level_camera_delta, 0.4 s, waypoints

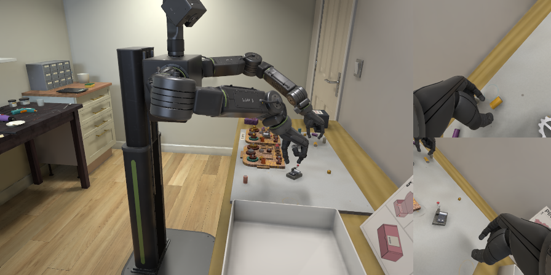R 263 366 792, 0 100 1, 100 0 2, 12, tips 12 22 105, 13 56 105, 6 37 62, -8 34 55, -18 33 50. L 487 443 1215, -1 100 0, -95 -1 30, 16, tips 13 -19 104, 13 -59 105, 5 -36 62, -8 -34 56, -18 -33 50. Base. Camera 1314, 0 35 94, 100 0 0

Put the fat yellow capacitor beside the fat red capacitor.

R499500500500500500501t500500500i500500500m500500500r500500500l500500499 L504508489500500499501t500500500i500500500m499500500r500500500l500500500 B500500500
